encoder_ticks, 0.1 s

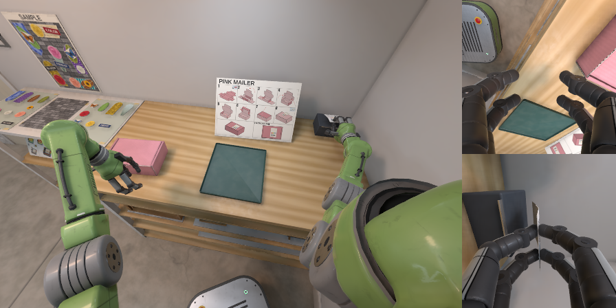R joints 55 21 44 16 87 -30 -77, 596 -748 958, 85 -47 -21, 18 -10 98, 0, tips 18 -6 145, 18 5 145, -18 6 146, -18 -5 146. L joints 7 0 82 34 78 -150 -116, 551 190 984, 4 -24 -97, 100 5 3, 50, tips 18 33 147, 18 -33 146, -18 -33 146, -18 33 147. Torso joints 700. Base. Head -19 50. Camera 106 -26 1543, 61 -21 -77, -32 -95 0
2676,2288,2553,2232,3039,1705,1177,0,18,-6,145,18,5,145,-18,6,146,-18,-5,146,2124,2044,2981,2435,2932,336,733,50,18,33,147,18,-33,146,-18,-33,146,-18,33,147,700,0,0,2048,1833,2615

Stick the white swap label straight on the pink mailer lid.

2677,2289,2550,2235,3043,1703,1175,0,18,7,139,18,-15,135,-18,-15,135,-18,14,135,2124,2043,2982,2435,2933,336,733,50,18,33,147,18,-33,146,-18,-33,146,-18,33,147,700,0,0,2048,1834,2615
